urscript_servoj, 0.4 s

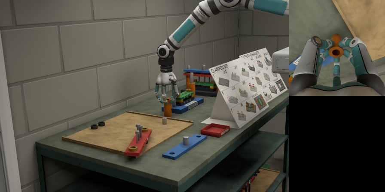R joints -7 65 67 0 47 8, 719 82 84, 0 0 -100, 100 -1 0, 32, tips 0 -25 146, 21 -8 146, 14 18 146, -15 20 146, -24 -8 146. Torso joints 863. Base. Camera -250 1588 544, 58 -78 -23, -81 -59 -4
servoj([-0.1239, 1.1388, 1.1757, -0.0051, 0.8220, 0.1343])
rq_move(203)
set_thumb([0.000, -0.025, 0.146])
set_index([0.021, -0.008, 0.146])
set_middle([0.014, 0.018, 0.146])
set_ring([-0.015, 0.020, 0.146])
set_little([-0.024, -0.008, 0.146])
set_torso([0.863])
set_base([0.000, 0.000, 0.0000])

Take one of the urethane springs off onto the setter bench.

rq_move(182)
set_thumb([0.000, -0.033, 0.146])
set_index([0.029, -0.010, 0.146])
set_middle([0.018, 0.025, 0.146])
set_ring([-0.019, 0.026, 0.146])
set_little([-0.031, -0.011, 0.146])
